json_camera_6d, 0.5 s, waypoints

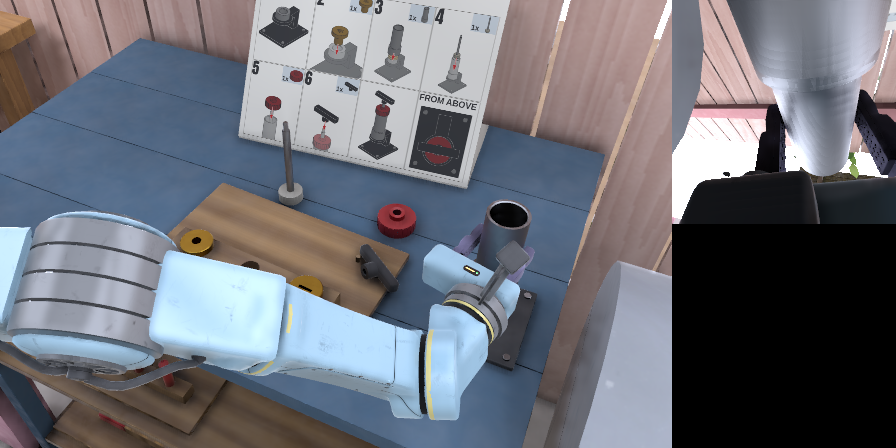R 210 37 721, 63 -57 52, -77 -44 46, 49. Camera 1483, -1 -72 -69
{"arm": {"position": [0.210, 0.037, 0.721], "rotation": [0.036, 0.693, 0.720, -0.774, -0.436, 0.459], "gripper": 0.049}}

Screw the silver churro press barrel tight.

{"arm": {"position": [0.211, 0.042, 0.716], "rotation": [0.037, 0.694, 0.719, -0.773, -0.436, 0.460], "gripper": 0.064}}
